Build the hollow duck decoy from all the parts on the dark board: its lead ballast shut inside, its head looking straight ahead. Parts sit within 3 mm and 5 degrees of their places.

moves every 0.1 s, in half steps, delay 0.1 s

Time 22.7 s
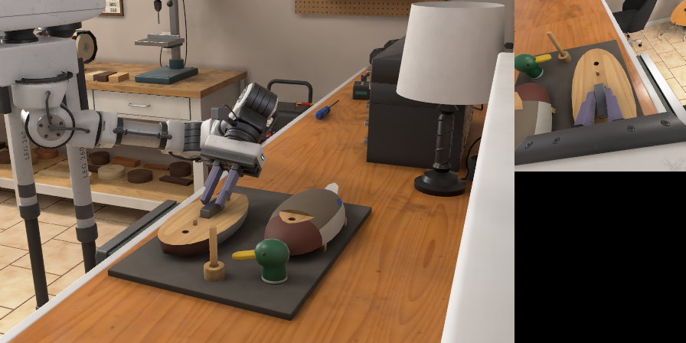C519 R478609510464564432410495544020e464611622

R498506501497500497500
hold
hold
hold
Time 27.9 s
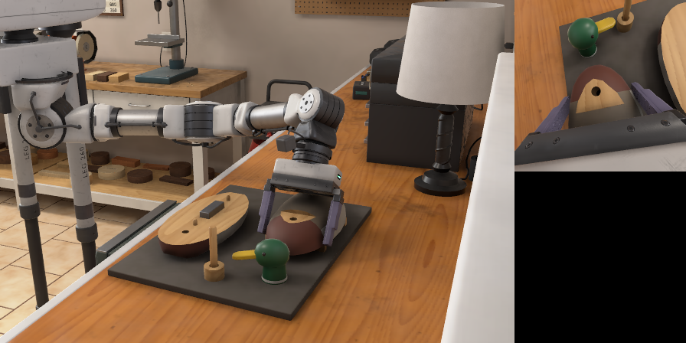C519 R515616488478584450410503544108e472589584

R500482503484500474500
R498480504483500470500
R495478504480500467500
R494480502482500466500
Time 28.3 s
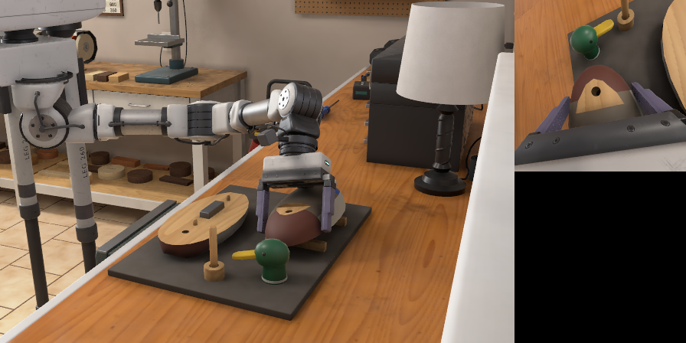C519 R514613488495581441413525542108e472591594

R494482505482498466500
R494484505483498467500
R492484506482500466500
R492484506483500467500
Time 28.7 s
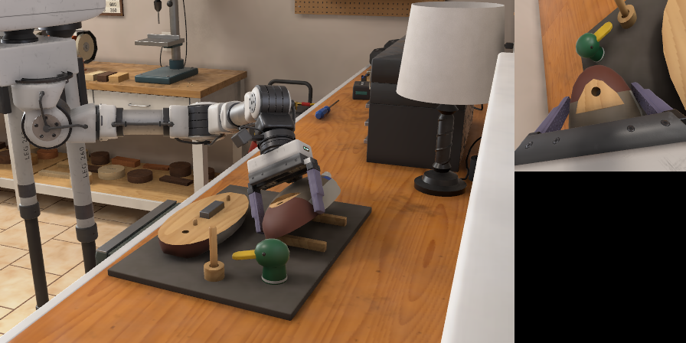C519 R513609489515571431423552537108e471595607

R492486506486498470500
R494486505490500475500
R495488504498500481500
R497492503502500490500
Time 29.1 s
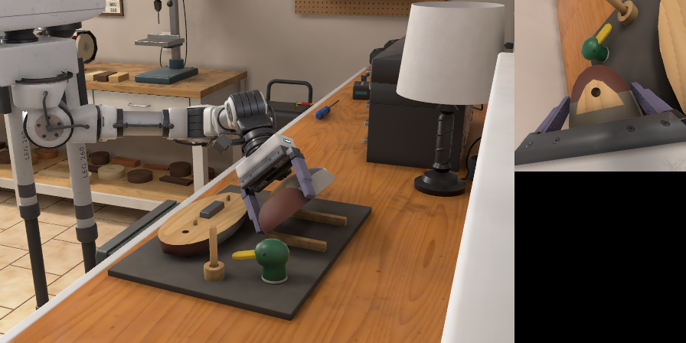C519 R511606490528560425435570531108e469598615

R500496500503500495500
hold
hold
hold
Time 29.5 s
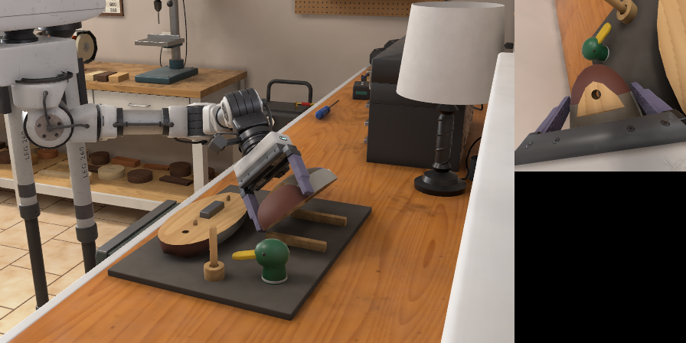C519 R511605490530560426438571532107e469597616

hold
R502504499499500508500
R503510497498500517500
R505516496503500523500
R507514496510500525500
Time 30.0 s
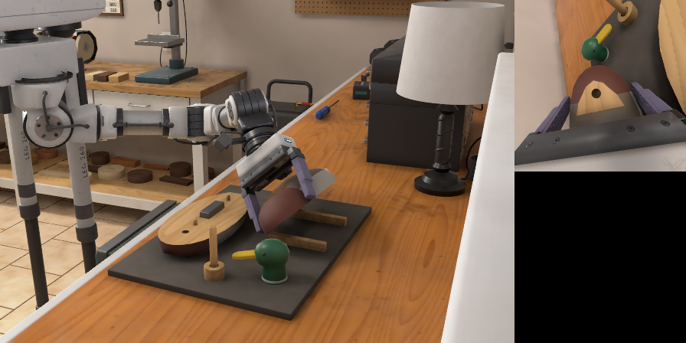C519 R511607490525563426432566533107e469598615

R507510496513500525500
R506510495513500525500
R505510496513502525500
R505510496513502525500
